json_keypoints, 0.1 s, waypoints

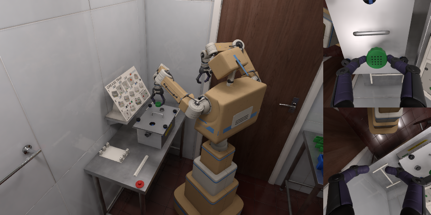R 349 -117 431, 0 0 -100, 9 100 0, 33, tips 0 -25 130, 0 24 130. L 496 217 281, -1 0 -100, 84 54 -1, 43, tips 0 29 146, 0 -31 146. Base. Camera -677 1007 1173, 68 -48 -55, -57 -82 0
{"right": {"points": [348.9, -117.0, 550.9, 346.6, -143.5, 431.0, 351.3, -91.0, 430.9], "thumb": [0.0, -24.7, 130.4], "index": [0.0, 24.5, 130.5]}, "left": {"points": [497.5, 217.0, 401.3, 523.2, 233.6, 281.0, 469.7, 199.5, 281.5], "thumb": [0.0, 29.3, 145.7], "index": [0.0, -30.8, 146.4]}, "base": [0.0, 0.0, 0.000]}

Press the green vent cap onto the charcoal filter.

{"right": {"points": [349.6, -116.9, 550.9, 346.7, -143.5, 431.0, 350.9, -91.3, 430.8], "thumb": [0.0, -23.7, 130.6], "index": [0.0, 24.3, 130.4]}, "left": {"points": [507.9, 187.6, 406.8, 528.0, 200.8, 286.7, 486.9, 174.4, 286.8], "thumb": [0.0, 7.7, 138.3], "index": [0.0, 2.8, 133.8]}, "base": [0.0, -0.1, 0.000]}
